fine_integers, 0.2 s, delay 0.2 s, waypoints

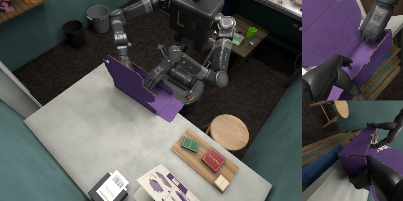R 621 -110 879, 62 -10 -78, -4 99 -16, 3, tips 13 38 123, 16 57 123, 4 56 123, -12 56 120, -27 57 109. L 557 69 907, 6 -1 -100, -94 34 -6, 87, tips 15 10 123, 21 -102 125, 6 -81 127, -13 -104 122, -28 -101 104. Base. Camera 1083 430 1804, -41 -29 -86, -61 80 2
62109,-11018,87863,-1164,24701,-1769,320,1297,3827,12251,1616,5674,12348,367,5620,12275,-1225,5560,12000,-2693,5679,10910,55667,6850,90723,-17808,25388,-715,8696,1470,1039,12333,2079,-10216,12534,644,-8098,12685,-1277,-10395,12169,-2780,-10141,10391,0,0,0

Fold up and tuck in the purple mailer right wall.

62155,-10922,87330,-1541,24597,-2870,0,2068,7480,10142,1938,3830,11516,426,4972,11976,-1225,5360,12000,-2692,5569,10908,55970,8271,95289,-17821,25531,-468,9465,1470,1139,12333,2079,-10516,12434,544,-10198,12685,-1277,-10694,12169,-2780,-10441,10191,11,13,5
